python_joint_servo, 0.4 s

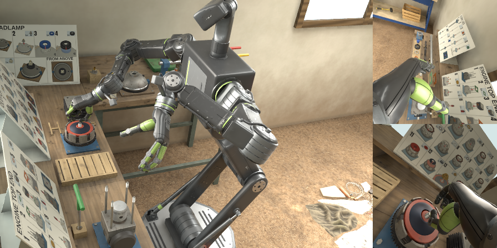R joints 50 55 -71 119 13 -67 73, 507 -215 111, 27 -3 -96, 96 -1 27, 6, tips 17 32 106, 18 62 108, 7 44 74, -10 40 66, -22 40 59. L joints 121 69 -94 121 -118 108 -15, 475 389 430, 79 -3 -61, 19 -94 29, 96, tips 15 12 123, 21 -106 124, 4 -106 125, -13 -107 122, -28 -104 102. Torso joints 438. Base. Camera 808 1262 1186, -40 -72 -57, -91 40 14
right.servo_j([0.866, 0.965, -1.241, 2.079, 0.232, -1.172, 1.274])
right.gripper.move(0.006)
right.move_thumb(0.017, 0.032, 0.106)
right.move_index(0.018, 0.062, 0.108)
right.move_middle(0.007, 0.044, 0.074)
right.move_ring(-0.010, 0.040, 0.066)
right.move_little(-0.022, 0.040, 0.059)
left.servo_j([2.114, 1.210, -1.639, 2.117, -2.060, 1.889, -0.264])
left.gripper.move(0.096)
left.move_thumb(0.015, 0.012, 0.123)
left.move_index(0.021, -0.106, 0.124)
left.move_middle(0.004, -0.106, 0.125)
left.move_ring(-0.013, -0.107, 0.122)
left.move_little(-0.028, -0.104, 0.102)
torso.move(0.438)
base.move(0.000, 0.000, 0.000)

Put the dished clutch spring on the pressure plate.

right.servo_j([0.814, 1.006, -1.251, 2.169, -0.031, -1.161, 1.402])
right.move_little(-0.021, 0.040, 0.059)
left.servo_j([2.114, 1.210, -1.639, 2.116, -2.060, 1.888, -0.264])
